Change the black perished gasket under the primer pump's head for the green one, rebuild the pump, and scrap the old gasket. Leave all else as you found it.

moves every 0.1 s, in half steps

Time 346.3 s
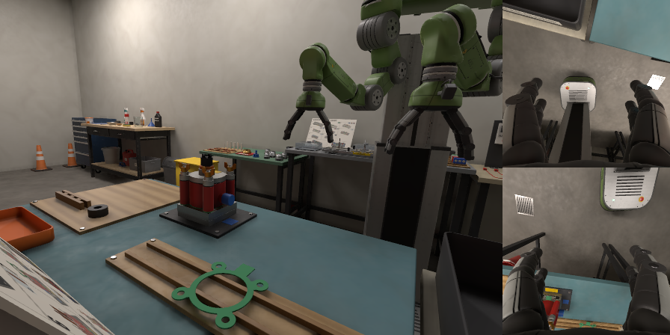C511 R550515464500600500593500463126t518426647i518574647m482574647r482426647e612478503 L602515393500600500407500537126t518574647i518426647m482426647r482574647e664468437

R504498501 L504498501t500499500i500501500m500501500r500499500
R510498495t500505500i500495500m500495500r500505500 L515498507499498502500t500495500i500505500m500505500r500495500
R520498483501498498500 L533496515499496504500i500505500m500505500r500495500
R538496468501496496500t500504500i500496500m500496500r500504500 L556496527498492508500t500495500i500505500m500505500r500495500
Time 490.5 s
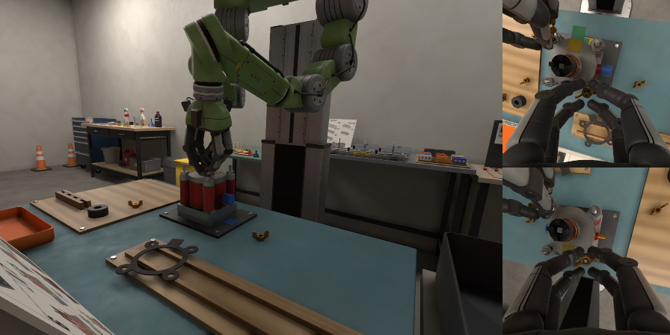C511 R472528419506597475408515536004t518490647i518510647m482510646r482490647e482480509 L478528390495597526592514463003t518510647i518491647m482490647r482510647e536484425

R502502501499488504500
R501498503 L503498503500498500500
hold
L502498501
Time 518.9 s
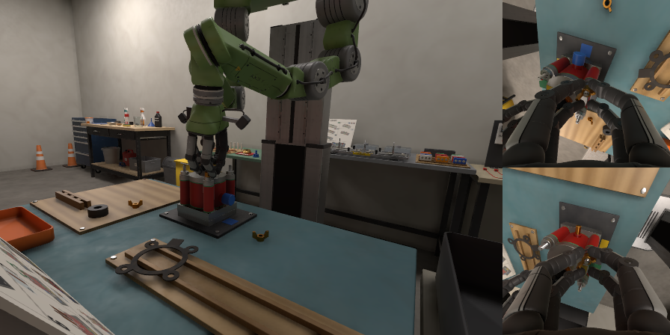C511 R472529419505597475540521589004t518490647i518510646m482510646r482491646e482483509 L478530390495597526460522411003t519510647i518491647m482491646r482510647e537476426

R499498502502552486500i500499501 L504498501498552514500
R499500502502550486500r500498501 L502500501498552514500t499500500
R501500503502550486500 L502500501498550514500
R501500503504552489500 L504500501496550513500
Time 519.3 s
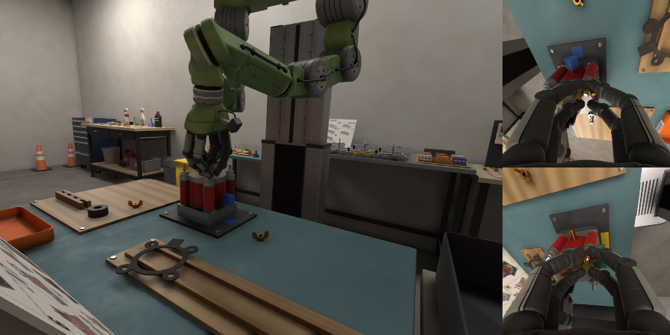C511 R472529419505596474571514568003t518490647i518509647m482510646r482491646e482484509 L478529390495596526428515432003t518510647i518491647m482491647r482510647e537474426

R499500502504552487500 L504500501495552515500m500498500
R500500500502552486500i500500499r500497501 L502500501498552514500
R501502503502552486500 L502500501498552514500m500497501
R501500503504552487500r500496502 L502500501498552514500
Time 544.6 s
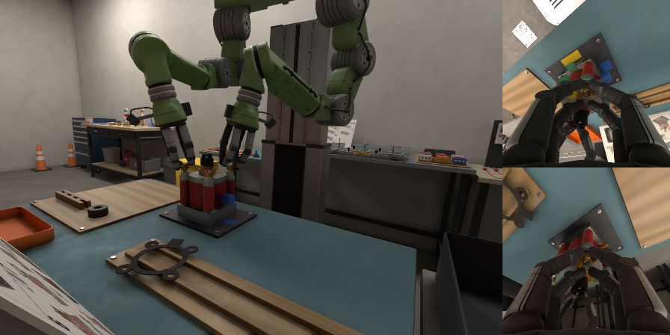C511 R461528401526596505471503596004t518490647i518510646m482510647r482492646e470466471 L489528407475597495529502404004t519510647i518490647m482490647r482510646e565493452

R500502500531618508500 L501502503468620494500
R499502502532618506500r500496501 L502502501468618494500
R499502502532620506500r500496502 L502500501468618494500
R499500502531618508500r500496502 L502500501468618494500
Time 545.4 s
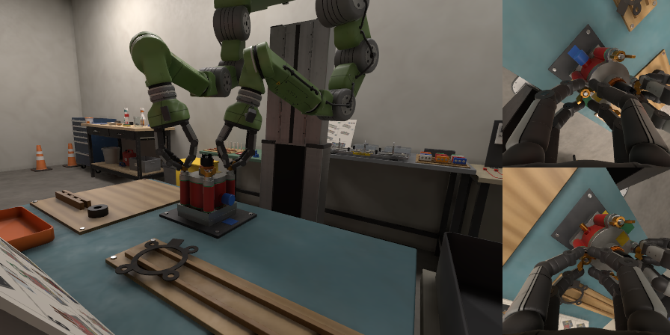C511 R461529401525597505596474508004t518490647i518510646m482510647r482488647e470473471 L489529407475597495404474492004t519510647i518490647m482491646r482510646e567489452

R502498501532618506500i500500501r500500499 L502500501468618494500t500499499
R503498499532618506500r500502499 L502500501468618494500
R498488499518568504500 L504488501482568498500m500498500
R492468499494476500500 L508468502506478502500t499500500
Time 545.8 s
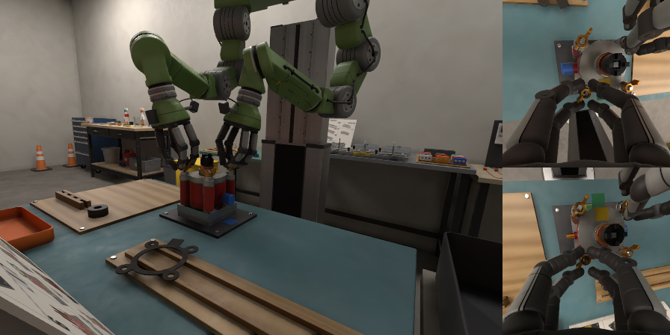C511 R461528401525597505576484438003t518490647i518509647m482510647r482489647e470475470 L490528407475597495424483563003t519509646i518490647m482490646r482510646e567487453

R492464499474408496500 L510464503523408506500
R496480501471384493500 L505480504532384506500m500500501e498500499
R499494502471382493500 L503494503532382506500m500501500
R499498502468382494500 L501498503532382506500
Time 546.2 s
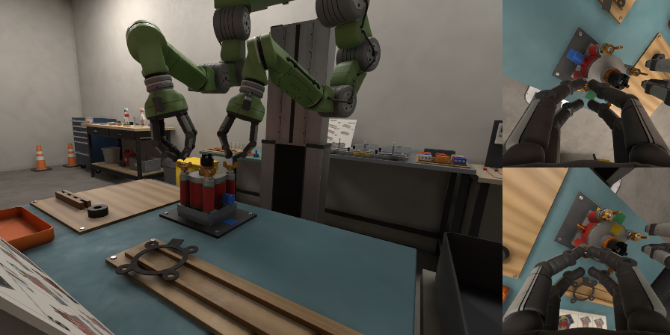C511 R459523401525597506596474510003t518490647i518510647m482510647r482490646e469470470 L491523407474597495404474491003t518510646i518490647m482489647r482510646e567487453

R501500503468382494500 L499500502532382506500
R501500503468382494500e500476500 L499500502532382506500
R501498503468382494500 L501498503530382506500
R501498503468382494500 L502498501530382506500
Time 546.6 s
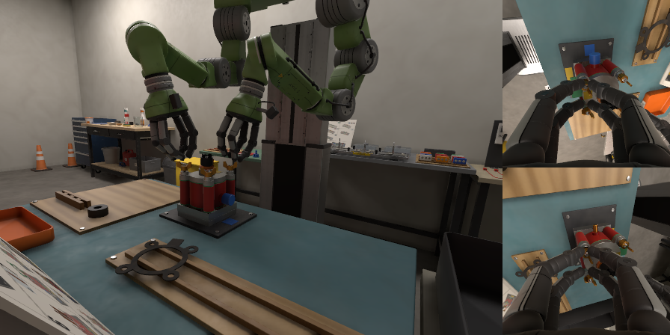C511 R459523401526597505552482583003t518490647i518510647m482510647r482490646e469465470 L491523407474596495447481417003t518510646i518490647m482490647r482510646e566490452

R501498503468382494500 L501500503532382506500
R501500503468382494500 L499500502532382506500
R502500501468382494500 L501500503532382506500
R499500502470382494500 L500498500532382506500
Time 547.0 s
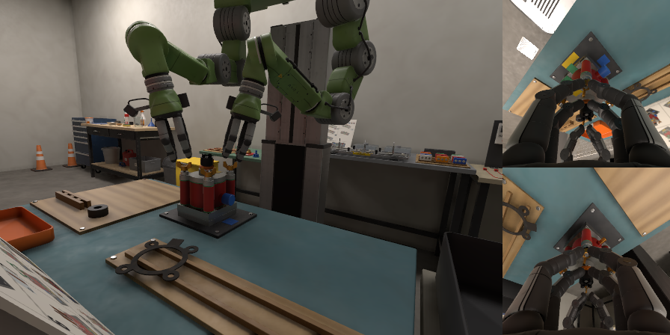C511 R459523401526597505470503595003t518490647i518510647m482510647r482490646e469462470 L491523408474597495530503405003t518510646i518490647m482490647r482510646e565492452

R504508501468382494500 L498510499532382506500
R510528503468382494500 L494530500532382506500
R511534506476408496500 L491532501523408506500
R505520504488454498500 L496518501512452502500
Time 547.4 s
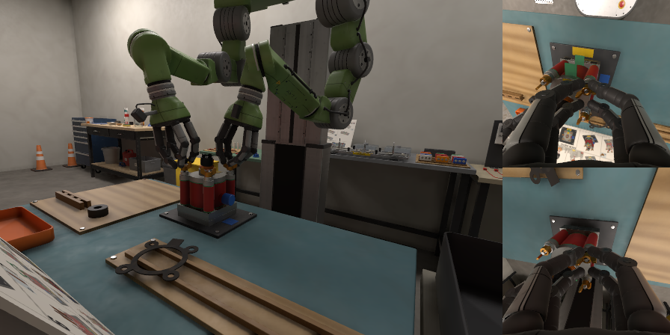C511 R461528401525597506412520543003t518490647i518510647m482510647r482490646e470461471 L490528407474597495588521457003t518510646i518490647m482490647r482510646e565496451

hold
R502496501498498499500
R501498503
R501498503 L501498503
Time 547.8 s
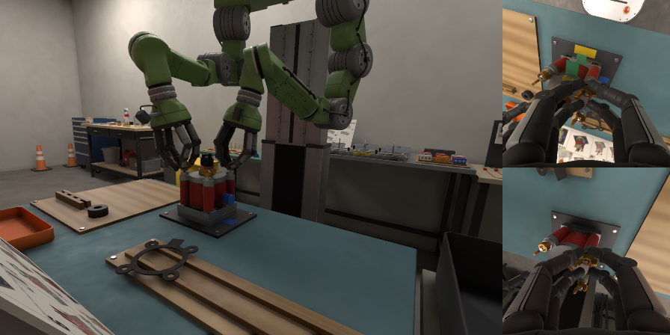C511 R461529401525597505409522537003t518490647i518510647m482510647r482490646e470462471 L490529407475597495590521463003t518510646i518490647m482490647r482510646e565496451

hold
R502498501508528502500 L501498503494526500500
R502498501520572504500 L501500503482572498500
R501498503528606505500 L501500503472606495500
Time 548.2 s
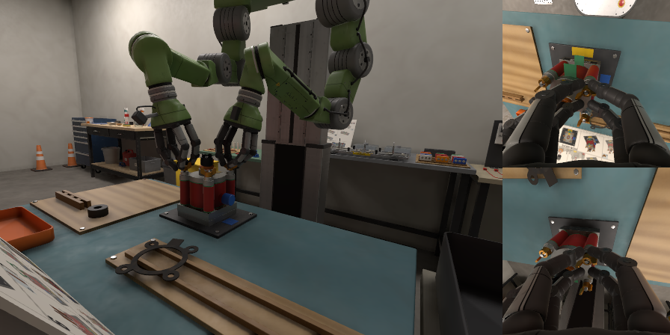C511 R461528401525597506421517558003t518490647i518510647m482510647r482490646e470463471 L490529407474597495579518441003t518510646i518490647m482490646r482510646e565495451

R499500502530616506500 L499498502468616494500
R499500502529618507500 L501498503468618494500t501501501
R500500500531618508500 L501500503468618494500
R500502500532618506500r500498501 L502502501468618494500
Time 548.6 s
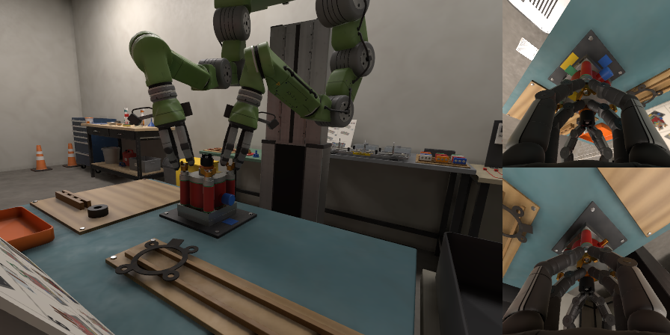C511 R461528401525597505492497600003t518490647i518510647m482510647r482492645e470466471 L489528407474596495507497400004t519510647i518490647m482491646r482510646e565494452

R499502502532618506500 L502502501468618494500m500498501
R501502503532618506500r500496502 L502502501468618494500
R501502503532618506500r500496502 L502502501468618494500
R499500502532618506500r500496502 L502500501466618493500m500498502
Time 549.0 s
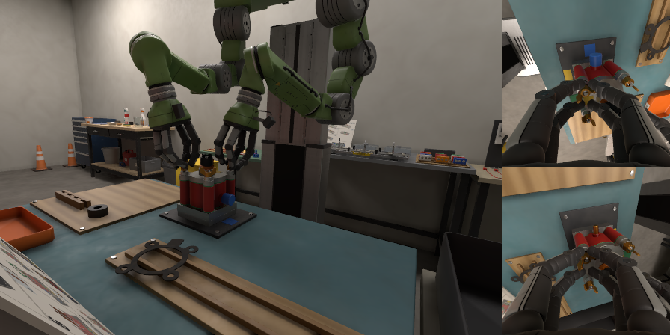C511 R461529401526597505570478568003t518490647i518510647m482510647r482490647e470471471 L489529407474597495430478432004t519510647i518490647m482491646r482510646e566492452

R499498502531618508500i500500499 L501498503466618493500m500498501
R502498501531618508500 L501498503468618494500m500498501
R504500501532620506500r500499500 L502500501470620494500t499500499
R502500501530620506500i500502500e499510497 L502500501470620494500
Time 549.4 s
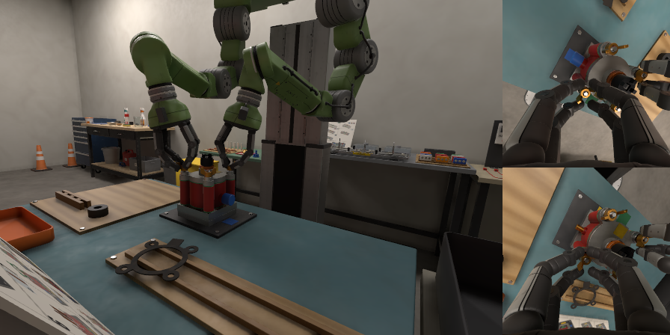C511 R461529401525597505596476486002t518490647i518508646m482510647r482488648e470475471 L489529407475597495404476515004t519510647i518490647m482490647r482510646e566490452

R500498500532618506500r500501499 L502500501468618494500t499499500
R498488499518566504500i500503501r500502499 L504488501m500499500
R494468498494476498500 L510468503506476502500
R492464499477408494500 L511464504523408506500
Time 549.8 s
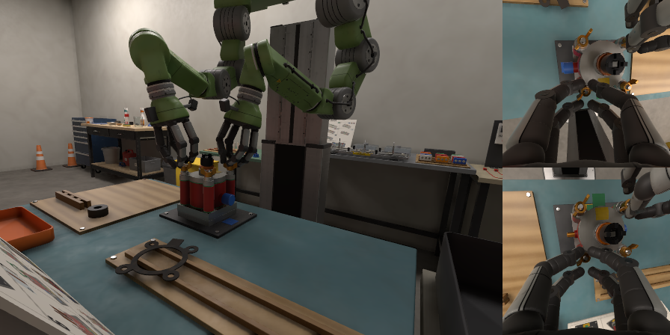C511 R460526401525597505583481447004t518490647i518510646m482510647r482490647e469474470 L490526407475597495418481554003t518509647i518490647m482489647r482510646e567488453

R496480501468384494500i500500501 L505480504531384508500m500501500
R501494503468382494500i500499500 L501494503532382506500t500501500
R501498503468382494500 L501500503532382506500
R499498502468382494500 L500500500530382506500
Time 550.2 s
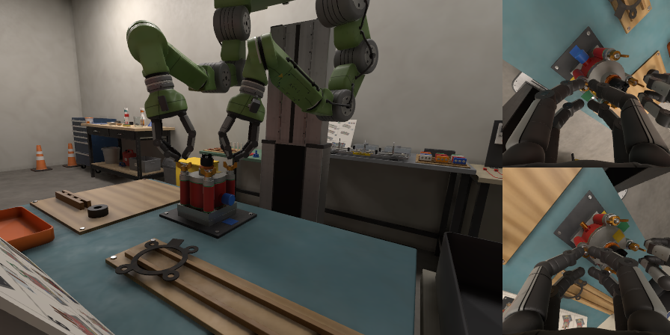C511 R460523401525597505591474532004t518490647i518510647m482510647r482490647e469469470 L491523407474596495409474469004t518510647i518490647m482490647r482510646e566490452

R499500502470382494500 L501500503532382506500
R501500503470382494500 L501498503532382506500
R501500503468382494500e500476500 L501498503532382506500
R501498503468382494500 L500500500532382506500
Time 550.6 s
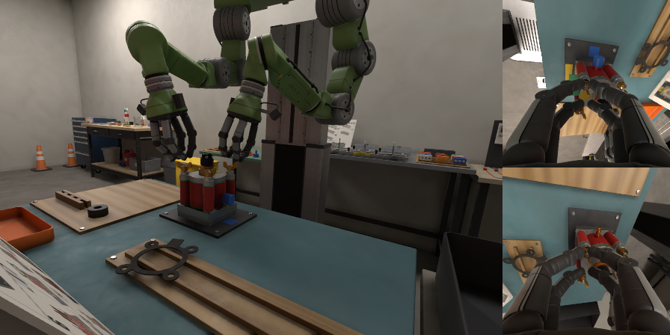C511 R459524401525597505533486594004t518490647i518510647m482510647r482490647e469465470 L491523407474596495467486407004t518510647i518490647m482490647r482510646e566492452

R501498503468382494500 L499500502532384506500
R501498503468382494500 L501500503532382506500
R501500503468382494500 L501500503532382506500
R504510501468382494500e501498498 L497510501532382506500e497504497
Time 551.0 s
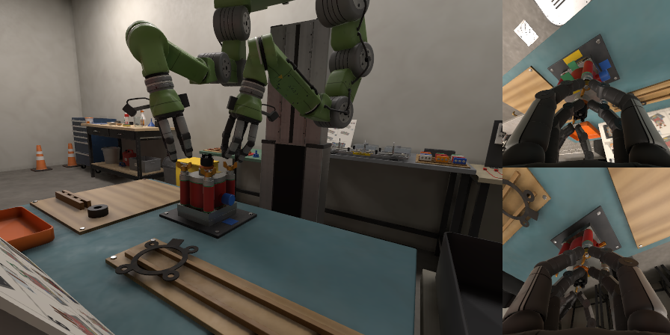C511 R459523401525597505450509586004t518490647i518510647m482510647r482490647e469461471 L491524407474596495549509413004t518510647i518490647m482490647r482510646e565495451

R510530503470382494500e502510501 L494530500532382506500e500500500
R510532503477408494500 L492532499524408504500
R507518504489454496500e500502500 L496518501512454502500e496512499
L499504502504486501500
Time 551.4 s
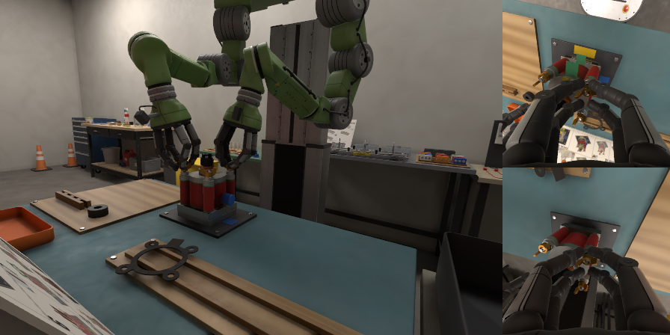C511 R461529401525597506410521538004t518490647i518510647m482510647r482490647e470463471 L489529407475597495590521461004t518510647i518490647m482490647r482510646e565496451

hold
hold
hold
R502500501511548504500 L502498501486548498500
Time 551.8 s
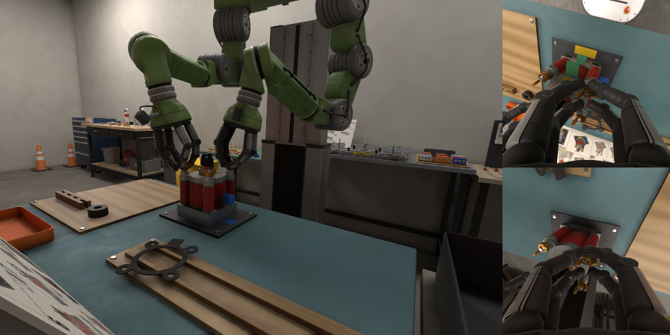C511 R461529401525597506410522538004t518490647i518510647m482510647r482490647e470462471 L490529407475597495590522462004t518510647i518490647m482490647r482510646e565496451

R502500501523594506500 L502498501474596496500
R501500503530616506500 L501498503470618494500
R499498502530618506500 L501500503468618494500
R500498500531618508500 L501500503468618494500m500500499
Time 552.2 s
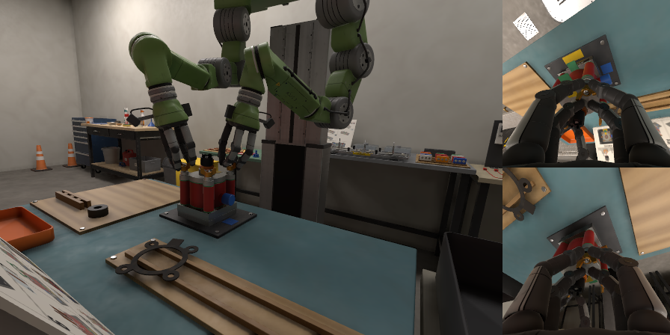C511 R461529401526597505461506592004t518490647i518510647m482510647r482492646e470466471 L490529407474596495538505408004t518510647i518490647m482491647r482510646e565495451

R500500500531618508500r500498501 L501502503468618494500
R500502500532618506500r500497501 L502502501468618494500m500498500
R499502502532618506500 L502502501468618494500
R499500502532618506500r500495502 L504502501468618494500m500497501
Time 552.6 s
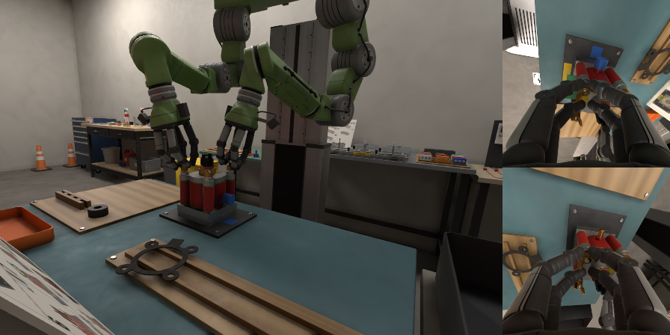C511 R461529401525597505544484588004t518490647i518510647m482510647r482492646e470470471 L489528407474596495455483412004t518510647i518490647m482492646r482510646e566493452

R502500501532618506500e500512500 L504502501468618494500
R500500500532618506500 L502500501466618493500m500497502
R502498501531618508500 L502500501466618493500
R502498501529618507500r500499500 L502500501468618494500m500497501
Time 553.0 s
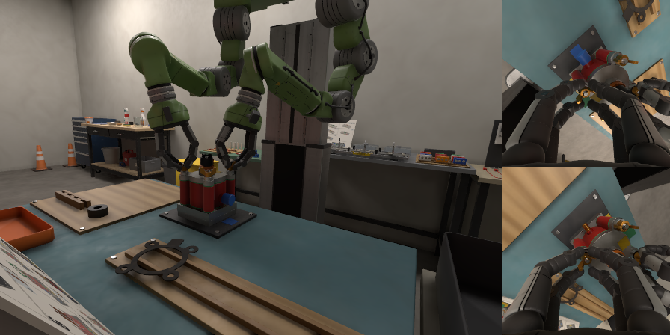C511 R461529401525597506595474519003t518490647i518510646m482510647r482488647e470473471 L489529407475597495405474482004t518510647i518490647m482490647r482510646e566490452

R502498501530620506500r500500499 L502500501470618494500
R502498501530618506500r500502499 L502500501468618494500
R500496500528602505500 L502496501472602495500
R496478499506524502500 L506478502494524500500
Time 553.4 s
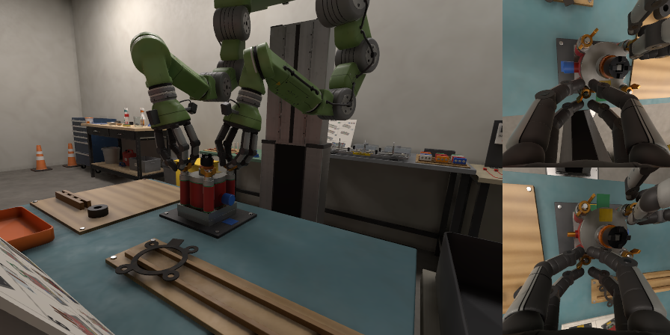C511 R461529401525597505578483439002t518490647i518508646m482510647r482489647e470477471 L490529407475597495423483561004t518510647i518490647m482489647r482510646e567488453

R492462498484436497500i500502501e496464494 L511462504518438504500m500499501
R496470501473390493500e497460497 L509470505528392505500m500501500
R499488502468382494500e498472499 L503488503530382506500
R501498504468382494500 L499498502532382506500m500502499
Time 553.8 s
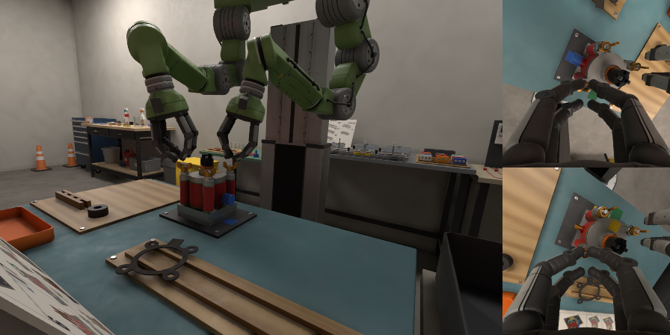C511 R460524401525597505597475499004t518490647i518510647m482510647r482490647e469471470 L491524407474597495403475503004t518510647i518490647m482489647r482510646e567489452

R499498502470382494500 L501500503532382506500
R499500502470382494500 L502500501532382506500
R502500501468382494500 L502500501532382506500
R501500503468382494500 L501500503532382506500
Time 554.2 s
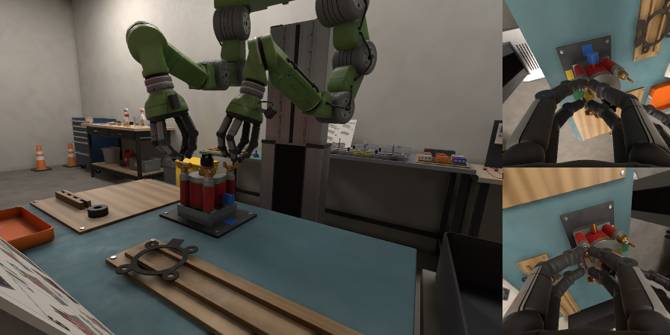C511 R459524401525597505561480577004t518490647i518510647m482510647r482490647e469467470 L491524407474596495439480424004t518510647i518490647m482490647r482510646e566491452

R501498503468382494500 L499498502530382506500
R501498503468382494500 L501498503530382506500
R501498503470382494500 L501498503532382506500
R501498503470382494500e499476497 L501500503532382506500
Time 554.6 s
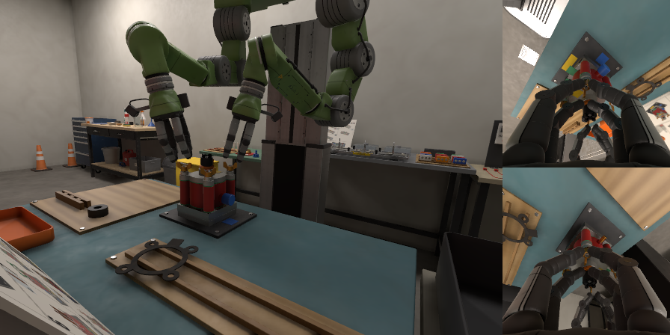C511 R459524401525597505480500598004t518490647i518510647m482510647r482490647e469464470 L491523407474596494519499402004t518510647i518490647m482490647r482510646e565494451

R502502501468382494500 L499504502532382506500
R506520502468382494500 L494520500532382506500
R509534505470390494500e503516503 L492534499530390506500e497508497
R509528505482430496500 L494528500520430504500
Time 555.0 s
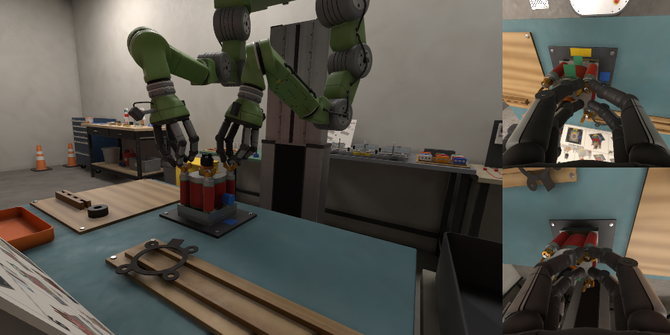C511 R460527401525597505415520548004t518490647i518510647m482510647r482490647e470462471 L490527407475597495585520451004t518510647i518490647m482490647r482510646e564496451

R505510504492474498500
R502498501498496499500
hold
hold
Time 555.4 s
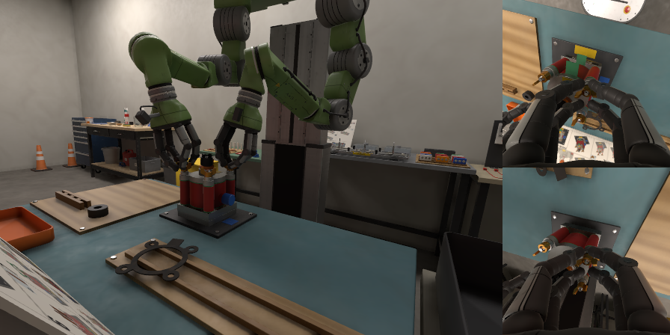C511 R461529401525597505410522537004t518490647i518510647m482510647r482490647e470463471 L490529407474597495590522462004t518510647i518490647m482490647r482510646e565496451

R501500503512548502500e499498497 L501500503486546498500e496506499
R501500503525596506500 L501500503474594496500
R501500503532618506500 L500498500468616494500
R500498500530618506500 L501498503468618494500
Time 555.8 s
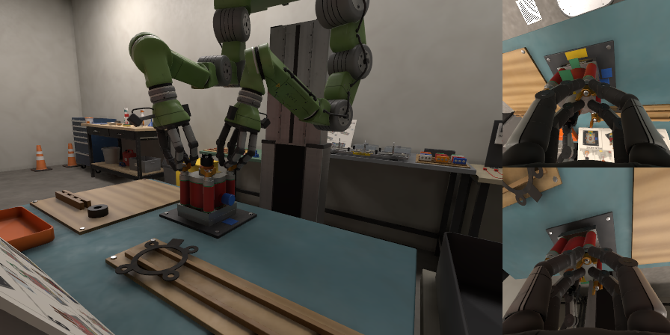C511 R461529401525597505442511581004t518490647i518510647m482510647r482491646e470464471 L490529407474596495557511419004t518510647i518490647m482490646r482510646e565497451

R500498500529618507500 L501500503468618494500
R499500502531618508500r500498501 L501500503469618492500
R499502502532618506500 L502500501469618492500
R500502500532618506500r500497502 L502502501468618494500m500498501
